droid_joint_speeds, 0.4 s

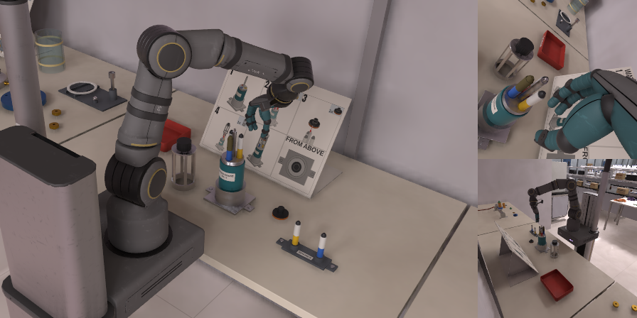R joints -8 10 -38 103 44 80 -112, 419 -65 245, 1 -1 -100, 35 94 0, 30, tips 13 18 104, 20 61 105, 5 61 105. Torso joints 589. Base. Camera -592 -670 889, 71 46 -53, 58 -81 7

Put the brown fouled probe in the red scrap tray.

[-0.13, 0.00, 0.20, 0.15, -0.10, 0.04, -0.36, 0.62, 0.000, 0.000, 0.000, 0.000, 0.000, 0.000, 0.000, 0.000, 0.000, 0.000, 0.000, 0.000, 0.000]
